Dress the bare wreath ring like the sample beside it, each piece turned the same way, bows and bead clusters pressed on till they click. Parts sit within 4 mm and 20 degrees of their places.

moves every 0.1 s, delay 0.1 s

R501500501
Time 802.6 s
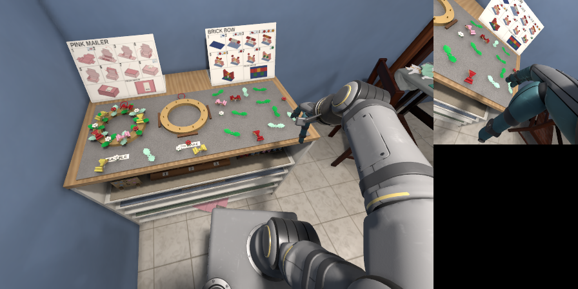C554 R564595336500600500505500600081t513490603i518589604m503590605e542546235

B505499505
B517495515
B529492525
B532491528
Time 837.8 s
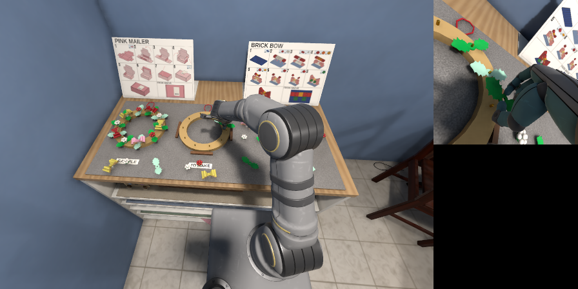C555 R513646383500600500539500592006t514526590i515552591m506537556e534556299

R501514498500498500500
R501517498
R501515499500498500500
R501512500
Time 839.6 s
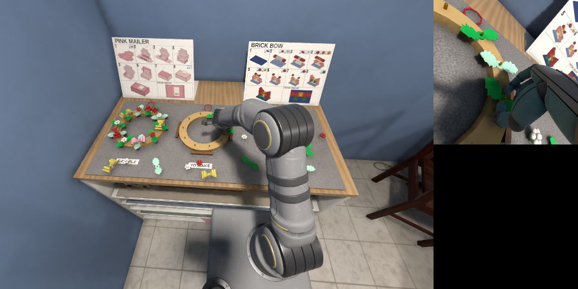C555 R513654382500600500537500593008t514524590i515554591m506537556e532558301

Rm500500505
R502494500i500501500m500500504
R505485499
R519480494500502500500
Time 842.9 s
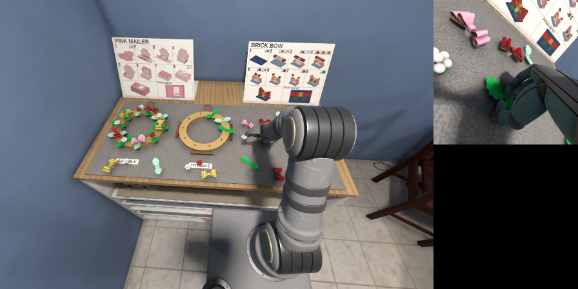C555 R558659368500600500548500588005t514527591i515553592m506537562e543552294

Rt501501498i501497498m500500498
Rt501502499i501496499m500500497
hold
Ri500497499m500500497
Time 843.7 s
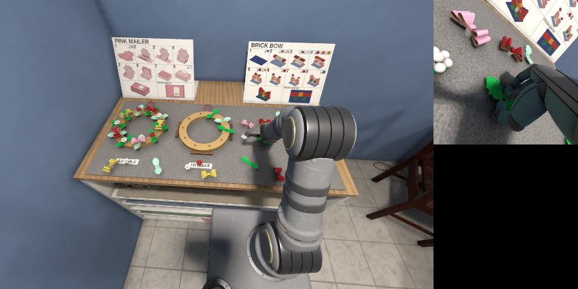C555 R558659368500600500548500588006t515526590i515552591m506537557e543552294

R491474500500504500500
R472463500500510500500
R449463499500516500500
R429473498500521501500
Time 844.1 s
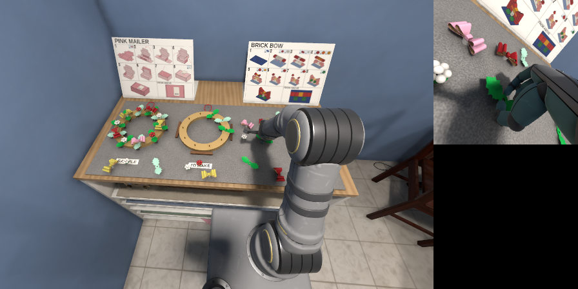C555 R557654368500600500551500586006t515526590i515552591m506537556e543549290

R417484497499524501500
R413493497499525501500
R413497497499525500500
R421499497500523500500
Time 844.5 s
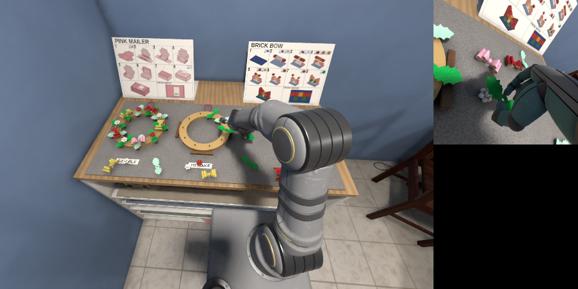C555 R532646368500600500571500571006t515526590i515552591m506537556e536550290

R434500497500520500500
R457500497500513500500
R478500498
hold
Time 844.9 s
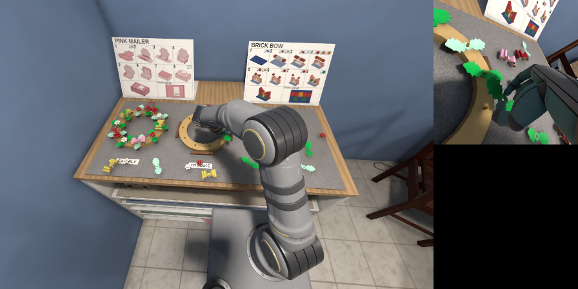C555 R509646367500600500585500553006t515526590i515552591m506537556e526556296

R499500500
hold
hold
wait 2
R502499501
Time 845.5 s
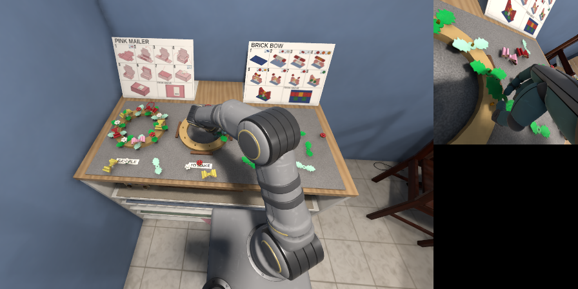C555 R507646367500600500586500551006t515526590i515552591m506537556e525557297

hold
hold
R501500501
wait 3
R501507500500495500500
R501513500500491500500
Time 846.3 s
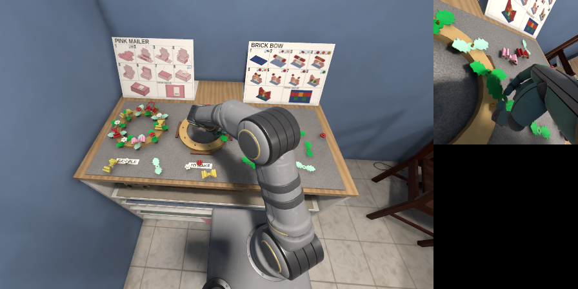C555 R507646367500600500586500551006t515526590i515552591m506537556e525557297

R501517500
R501515500t499503499m500500499
R501512500500498500500
R501510500
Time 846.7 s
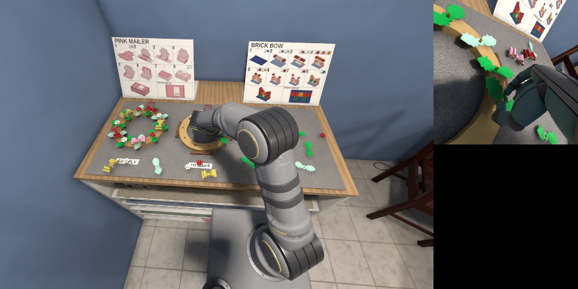C555 R507651367500600500582500557006t515526590i515552591m506537556e525558298

R501509500
R501508500
hold
hold
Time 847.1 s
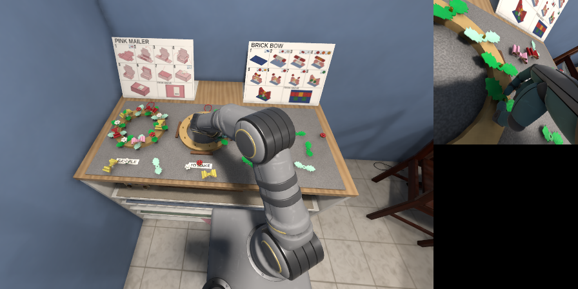C555 R507653367500600500582500558006t514526590i515552591m506537556e524559299

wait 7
Rt500502499i500498499
Rt501500500i500499500
Rt500499500i500501500
Rt500498500i500502500
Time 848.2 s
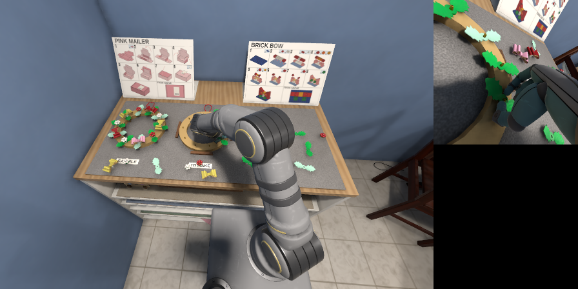C555 R507654367500600500582500558006t514526590i515552591m506537556e524559299

Ri500503500
Rm500500503
Rm500500505
R500499500m500500505
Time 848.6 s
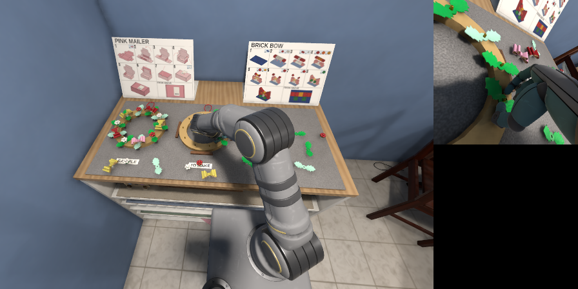C555 R507654367500600500582500558009t514524590i515554591m506536557e524559299

R501494500m500500504
R501485500
R512479502t500494500i499506500
R530478506500501500500t500493501i499507500
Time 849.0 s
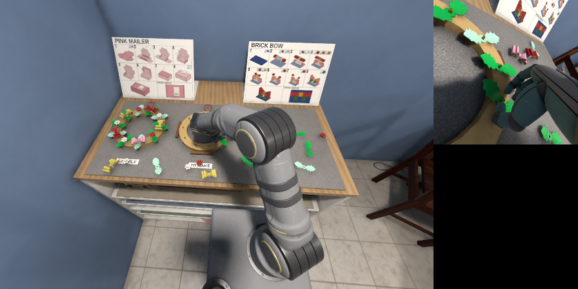C555 R507652367500600500582500558009t514524590i515555592m506536562e524558298

R549483510t500494500
R561489513500502500500
R562495513500502500500
R555498511500502500500
